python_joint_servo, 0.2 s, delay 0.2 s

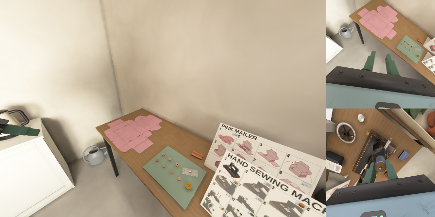R joints 86 120 -84 56 -81 89 22, -17 -842 1077, -1 1 -100, -100 -6 1, 29. L joints 117 96 -74 128 -85 77 21, 374 413 1253, 66 -16 -73, -23 -97 1, 30. Torso joints 508. Base. Camera 118 1 1463, 89 2 -45, 2 -100 0
right.servo_j([1.499, 2.099, -1.471, 0.978, -1.407, 1.557, 0.392])
right.gripper.move(0.029)
left.servo_j([2.050, 1.680, -1.289, 2.238, -1.484, 1.338, 0.371])
left.gripper.move(0.030)
torso.move(0.508)
base.move(0.000, 0.000, 0.000)

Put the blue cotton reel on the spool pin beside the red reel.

right.servo_j([1.499, 2.100, -1.471, 0.980, -1.408, 1.557, 0.392])
right.gripper.move(0.044)
